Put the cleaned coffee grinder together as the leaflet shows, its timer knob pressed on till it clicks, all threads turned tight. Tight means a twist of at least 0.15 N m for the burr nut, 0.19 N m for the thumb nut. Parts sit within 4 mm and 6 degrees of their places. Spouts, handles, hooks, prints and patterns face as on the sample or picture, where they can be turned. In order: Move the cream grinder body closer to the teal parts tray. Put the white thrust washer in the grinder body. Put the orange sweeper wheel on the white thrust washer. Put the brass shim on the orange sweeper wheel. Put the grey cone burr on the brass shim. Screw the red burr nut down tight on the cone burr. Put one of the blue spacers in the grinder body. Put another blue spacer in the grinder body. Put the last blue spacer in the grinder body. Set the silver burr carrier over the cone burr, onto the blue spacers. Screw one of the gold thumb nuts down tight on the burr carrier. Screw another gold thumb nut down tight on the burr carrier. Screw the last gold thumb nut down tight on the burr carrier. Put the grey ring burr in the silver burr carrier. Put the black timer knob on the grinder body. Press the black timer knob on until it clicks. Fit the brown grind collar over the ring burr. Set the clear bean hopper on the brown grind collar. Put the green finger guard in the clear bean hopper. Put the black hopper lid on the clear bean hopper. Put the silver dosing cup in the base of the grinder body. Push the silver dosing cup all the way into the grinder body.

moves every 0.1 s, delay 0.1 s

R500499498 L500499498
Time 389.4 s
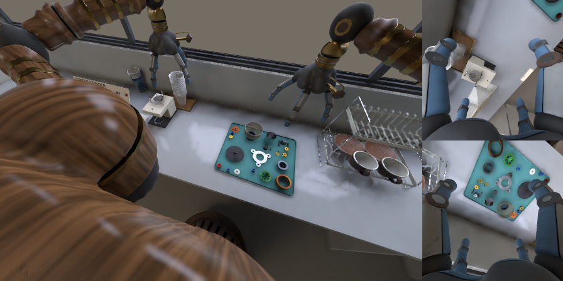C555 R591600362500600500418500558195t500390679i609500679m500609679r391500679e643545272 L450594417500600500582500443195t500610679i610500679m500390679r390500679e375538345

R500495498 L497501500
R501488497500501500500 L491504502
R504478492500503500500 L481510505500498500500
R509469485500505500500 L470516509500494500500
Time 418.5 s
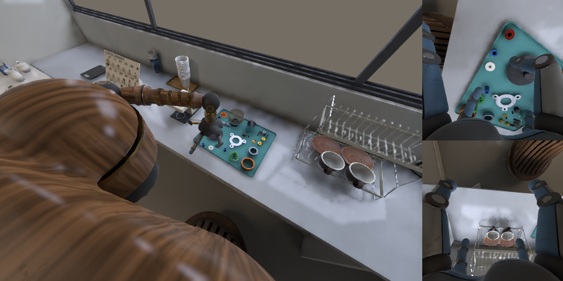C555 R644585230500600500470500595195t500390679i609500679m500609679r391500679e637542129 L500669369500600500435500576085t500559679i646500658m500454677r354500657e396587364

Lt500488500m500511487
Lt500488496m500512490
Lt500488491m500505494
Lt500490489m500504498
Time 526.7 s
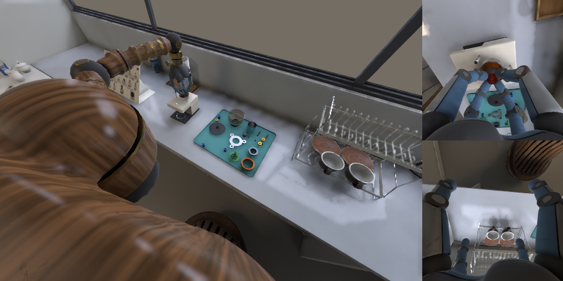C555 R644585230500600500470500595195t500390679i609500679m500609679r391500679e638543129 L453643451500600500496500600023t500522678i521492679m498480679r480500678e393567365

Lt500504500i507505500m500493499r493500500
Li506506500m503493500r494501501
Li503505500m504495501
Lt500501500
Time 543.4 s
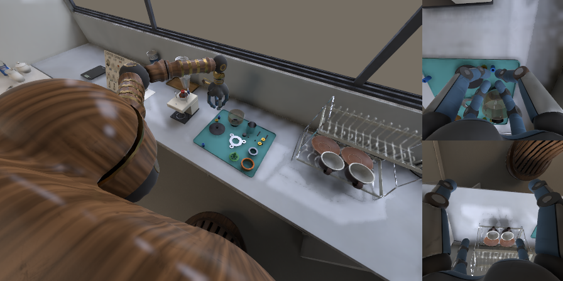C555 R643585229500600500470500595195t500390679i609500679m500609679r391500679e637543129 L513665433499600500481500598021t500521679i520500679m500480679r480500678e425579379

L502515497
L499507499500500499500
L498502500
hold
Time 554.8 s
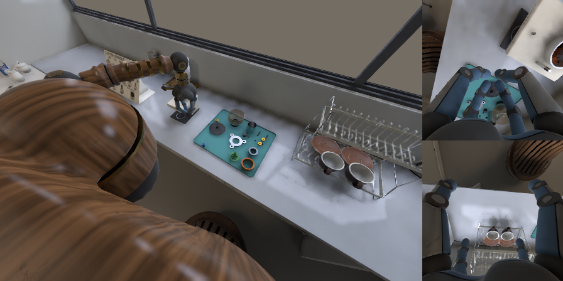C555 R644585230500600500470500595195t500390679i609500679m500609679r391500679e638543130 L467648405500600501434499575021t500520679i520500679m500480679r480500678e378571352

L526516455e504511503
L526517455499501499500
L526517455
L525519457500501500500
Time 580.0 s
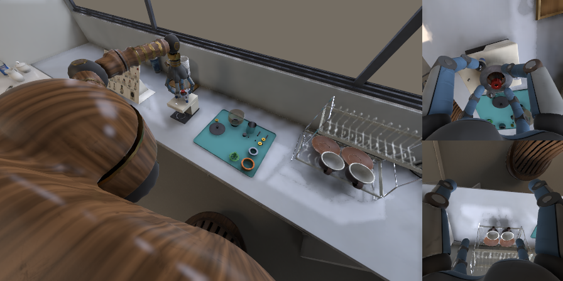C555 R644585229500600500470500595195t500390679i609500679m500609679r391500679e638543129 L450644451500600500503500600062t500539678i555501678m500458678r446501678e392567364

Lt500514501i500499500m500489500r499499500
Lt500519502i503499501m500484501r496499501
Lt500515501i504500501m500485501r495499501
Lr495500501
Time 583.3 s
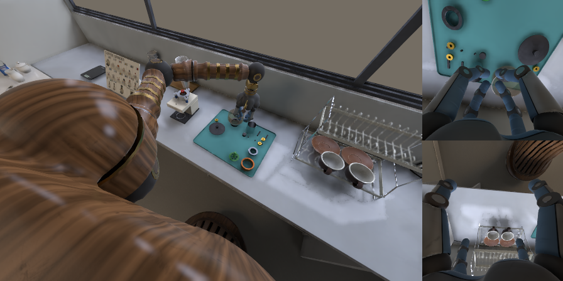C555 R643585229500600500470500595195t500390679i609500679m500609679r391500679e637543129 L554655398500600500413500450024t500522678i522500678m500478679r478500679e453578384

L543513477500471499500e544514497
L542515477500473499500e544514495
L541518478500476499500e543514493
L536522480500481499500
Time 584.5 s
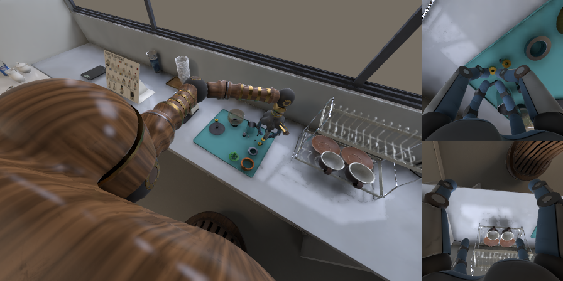C555 R643585229500600500470500595195t500390679i609500679m500609679r391500679e637543129 L585674382500600500455500411024t500522678i522500678m500478679r478500679e482591379

hold
L498499500
L497499500
L497499500
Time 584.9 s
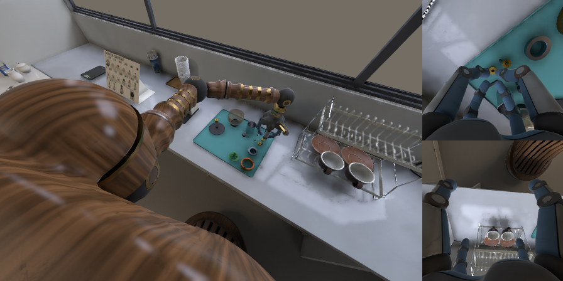C555 R643585229500600500470500595195t500390679i609500679m500609679r391500679e637543129 L585674382500600500455500411024t500522678i522500678m500478679r478500679e481591379

hold
hold
L499504500
L499510500
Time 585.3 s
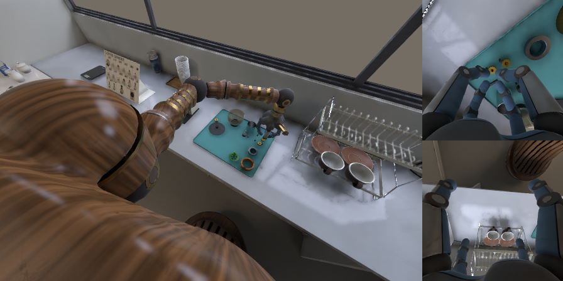C555 R643585229500600500470500595195t500390679i609500679m500609679r391500679e637543129 L585674382500600500455500411024t500522678i522500678m500478679r478500679e481591379

L498516500
L498519500e504506497
L498516500e505505497
L499510500
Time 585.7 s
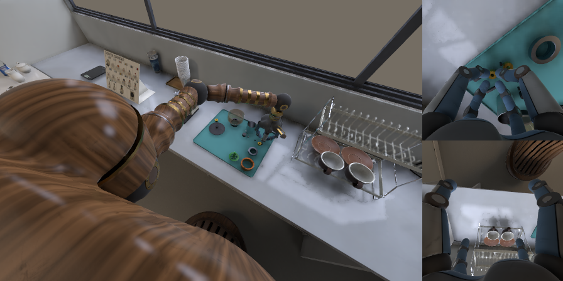C555 R643586229500600500470500595195t500390679i609500679m500609679r391500679e637543129 L585682382500600500455500411024t500522678i522500678m500478679r478500679e482594378

L499507499
L498506500
L498503500
hold
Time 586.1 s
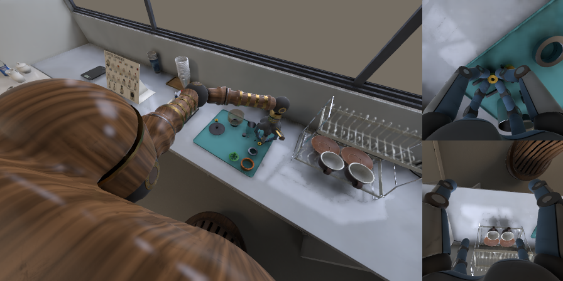C555 R643586229500600500470500595195t500390679i609500679m500609679r391500679e637543129 L585685382500600500455500411024t500522678i522500678m500478679r478500679e482596377

Lt500498501i498500501m500503500r504500500
Lt500496501i496500501m500505500r506500500
Lt500495500i495500500m500506500r506500499
Lt500497498i496500497m499504497r505500497
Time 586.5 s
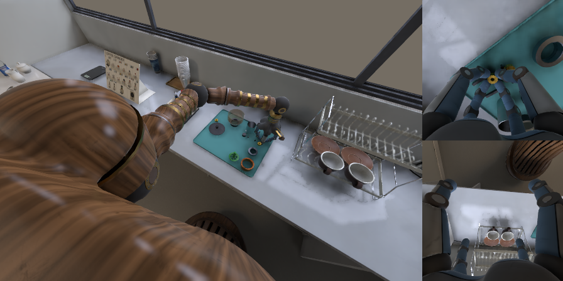C555 R643586229500600500470500595195t500390679i609500679m500609679r391500679e637543129 L585685382500600500455500411021t500520680i521500680m501480680r480500680e482596377

Lt500493495i489500493m499511493r511500493
Lt500489493i483500490m499517490r517500490
Lt500488493i482500490m500518490r519500489
hold
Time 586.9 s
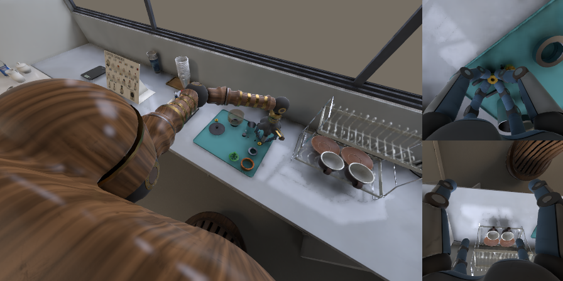C555 R643586229500600500470500595195t500390679i609500679m500609679r391500679e637543129 L585685382500600500455500411019t500519678i519500678m501481679r481499679e482596377

Lr518501490
L499496500t500489494m499518490
L499493500
L498489499
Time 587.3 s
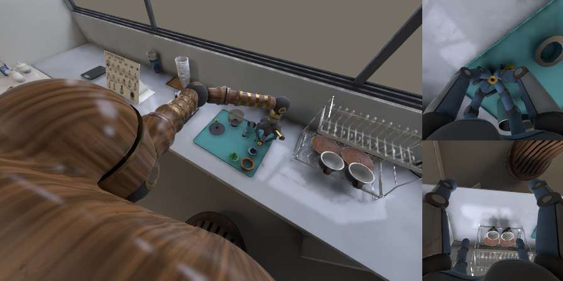C555 R643586229500600500470500595195t500390679i609500679m500609679r391500679e637543129 L585684382500600500455500411019t500519678i519500678m501481679r481500679e482596377

L498486499
L499485500
L499487500
L499492500
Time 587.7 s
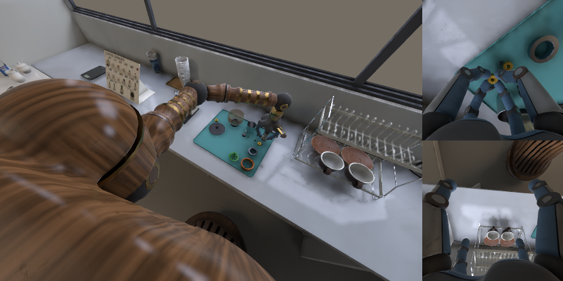C555 R643586229500600500470500595195t500390679i609500679m500609679r391500679e637543129 L585678382500600500455500411019t500519678i519500678m501481679r481500679e481593378

hold
hold
hold
hold
L498492500e502495501
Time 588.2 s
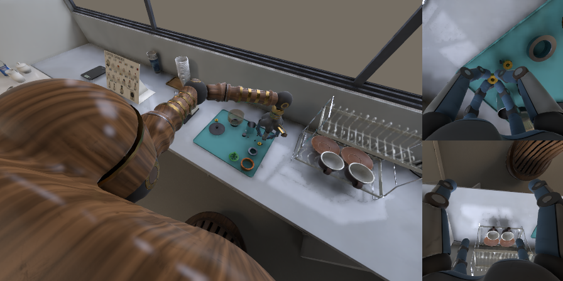C555 R643586229500600500470500595195t500390679i609500679m500609679r391500679e637543129 L585678382500600500455500411019t500519678i519500678m501481679r481500679e481593378

L496483501500499500500e500490503
L490472505500494500500e493485506
L482464510500488500500
L472463517500481500500
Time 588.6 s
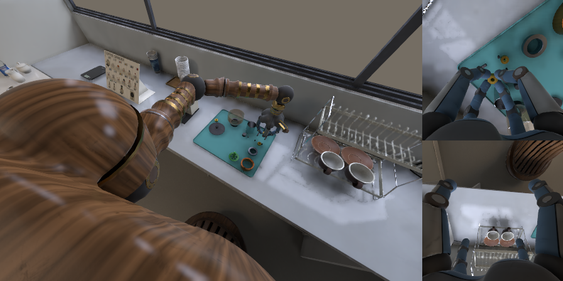C555 R643585229500600500470500595195t500390679i609500679m500609679r391500679e636543129 L581666384500600500464500407019t500519678i519500678m501481679r481500679e476587381

L464468522500476500500
L459476525499474500500e464493505
L457481526499474500500e464492504
L456485527500474500500e464495502
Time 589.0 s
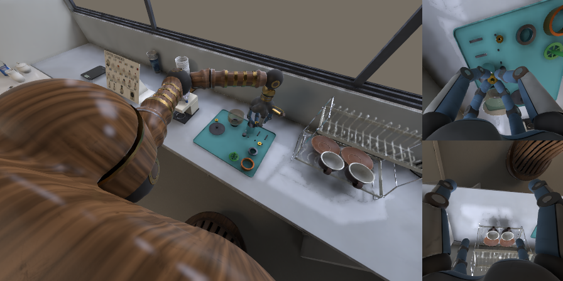C555 R643586229500600500470500595195t500390679i609500679m500609679r391500679e637543129 L564655395501600500502500400019t500519678i519500678m501481679r481500679e460583383

L455487528500473501500e465498500
L455488528499474501500e467497499
L455488528500474500500e468497498
L455488527500474500500e467498496
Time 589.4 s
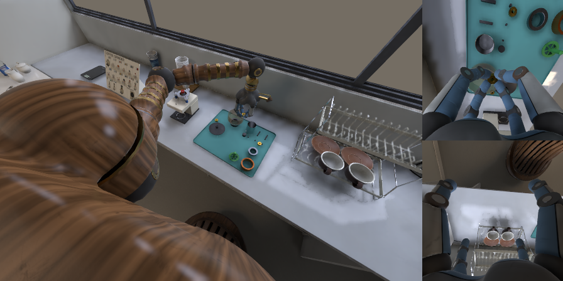C555 R643586229500600500470500595195t500390679i609500679m500609679r391500679e637543129 L545650408500600500542500409019t500519678i519500678m501481679r481500679e443582383

L455488527500474500500e470496496
L455488528500474501500
L455489527500474501500
L455489527500474500500i483499490e475497494
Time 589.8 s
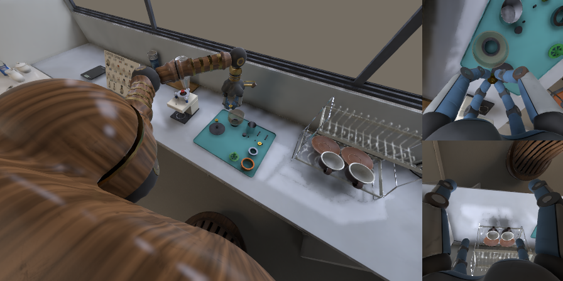C555 R643585229500600500470500595195t500390679i609500679m500609679r391500679e637543129 L525645420500600500575500433019t500519678i519500678m501481679r481500679e429581380

L455488527500474500500e476494494
L455488527500474501500e479495494
L455488527500474501500e481496494
L456487528501474500500e483494495
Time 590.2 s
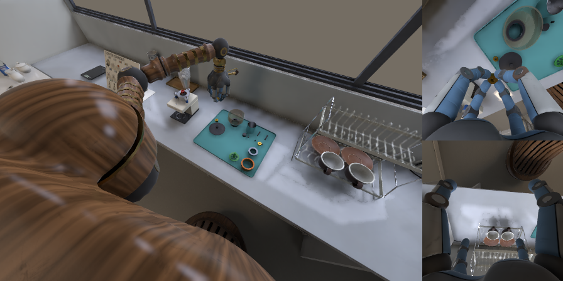C555 R643586229500600500470500595195t500390679i609500679m500609679r391500679e637543129 L506640433500600499595500469019t500519678i519500678m500481679r481500679e418579377

L456488528501474500500e484493495
L455488527500474501500e486492495
L455488527500474501500e489493496
L456489527501474500500e489493496
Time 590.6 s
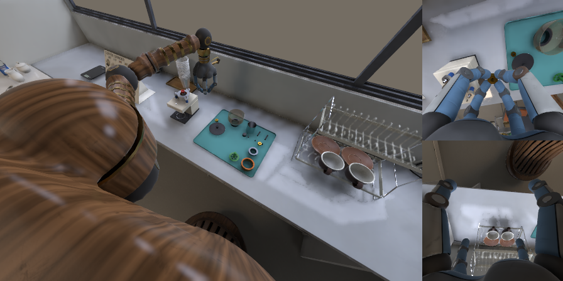C555 R643585229500600500470500595195t500390679i609500679m500609679r391500679e637543129 L486634445500600499600500509019t500519678i519500678m500481679r481500679e411576374

L456490527501474500500
L455492527501477501500
L456498526501481501500e497496499
L464506521501488501500e499498500
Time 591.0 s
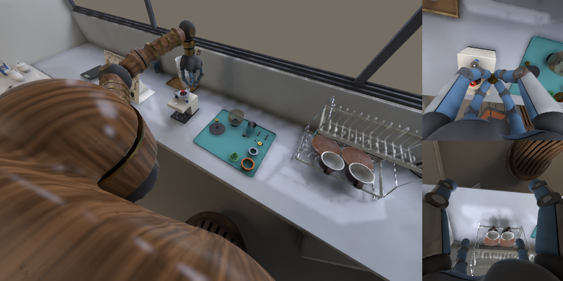C555 R644585229500600500470500595195t500390679i609500679m500609679r391500679e637543129 L466632458500600499590500544019t500519678i519500678m500481679r481500679e407574373

L474512515501495501500e501503500
L487513508e502505500
L496509502
L499504499
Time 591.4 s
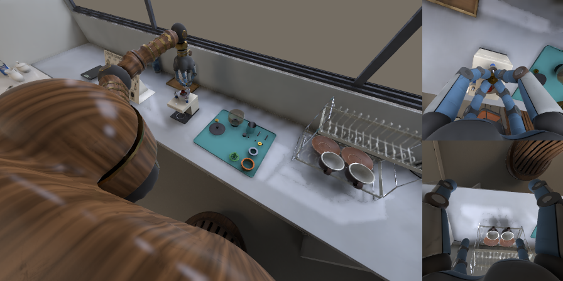C555 R644585229500600500470500595195t500390679i609500679m500609679r391500679e638543129 L459637462500600500588500548019t500519678i519500678m500481679r481500679e407576372

hold
hold
hold
hold
L501499498
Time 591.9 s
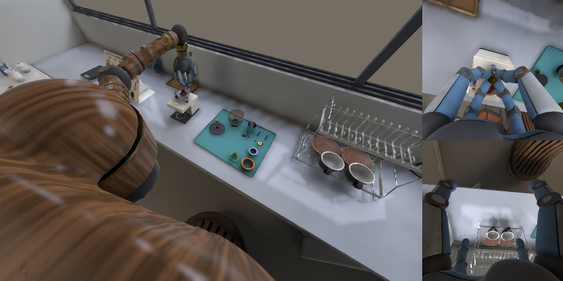C555 R643585229500600500470500595195t500390679i609500679m500609679r391500679e637543129 L459638463500600500588500547019t500519678i519500678m500481679r481500679e407576372

hold
hold
L500499498
hold
hold
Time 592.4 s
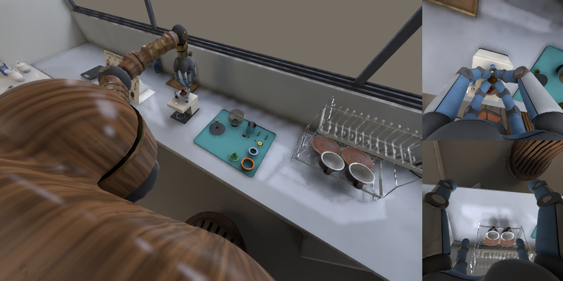C555 R643585229500600500470500595195t500390679i609500679m500609679r391500679e637543129 L459638462499600500588500547019t500519678i519500678m500481679r481500679e407576372

L500499499500496499500
L500501499500490499500
L499502499500489500500
L499503499500492500500
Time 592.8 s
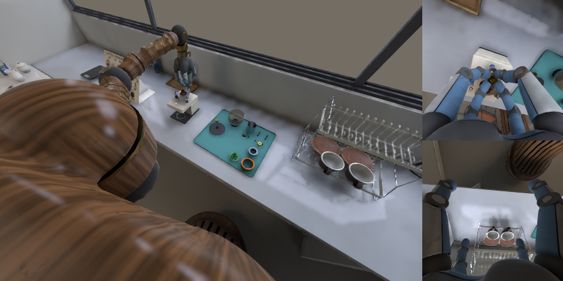C555 R644585229500600500470500595195t500390679i609500679m500609679r391500679e637543129 L459638462500600500582500557019t500519678i519500678m500481679r481500679e407577372

L500503499500496500500
L500503499
L500503499
L500504498
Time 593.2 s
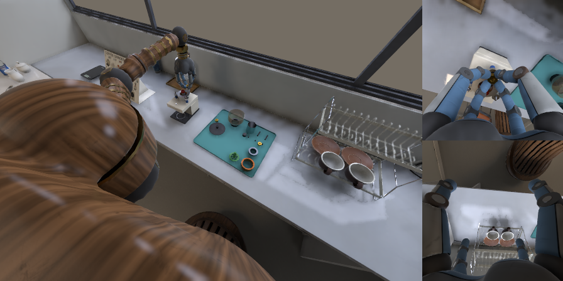C555 R643585229500600500470500595195t500390679i609500679m500609679r391500679e637543129 L459640462500600500580500560019t500519678i519500678m500481679r481500679e407578372

L500504498
L499504499
L499504499i484499491m499519489
L500504499
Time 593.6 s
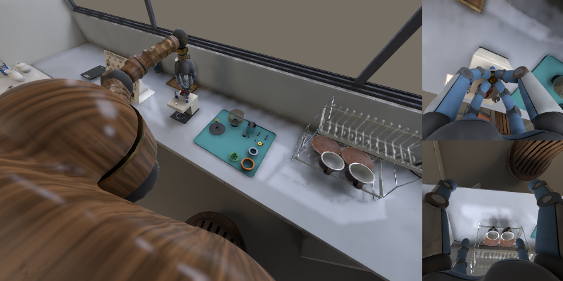C555 R644585229500600500470500595195t500390679i609500679m500609679r391500679e638543129 L459643462500600500580500560019t500519678i519500678m500481679r481500679e407580372

L500502499
hold
L500499499
hold
hold
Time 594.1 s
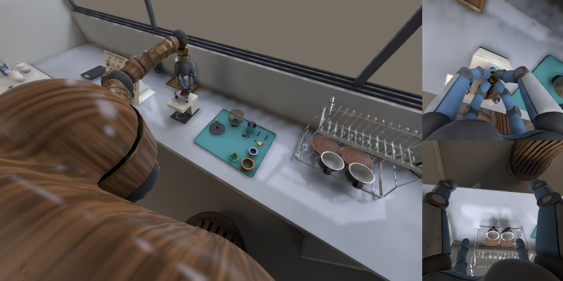C555 R644586229500600500470500595195t500390679i609500679m500609679r391500679e638543129 L459643462500600500580500560018t500519678i519500678m500481678r481500679e407580372

hold
hold
hold
L500499499500520500500t500488494i483500491m500520489r519500490e502492503
L501499499500540500500
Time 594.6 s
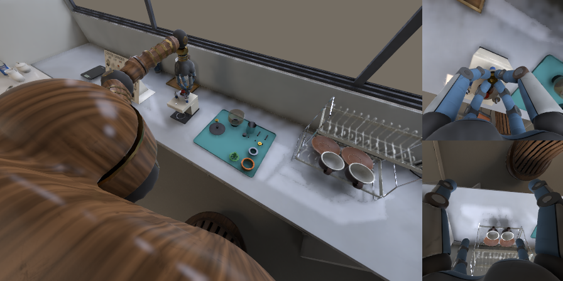C555 R644585229500600500470500595195t500390679i609500679m500609679r391500679e638543129 L459643462500600500587500549018t500519678i519499678m500481678r481500679e407579372

L501499499500546500500e501493501
L500500499500546500500
L500500499500546500500e502495502
L500499499500547500500
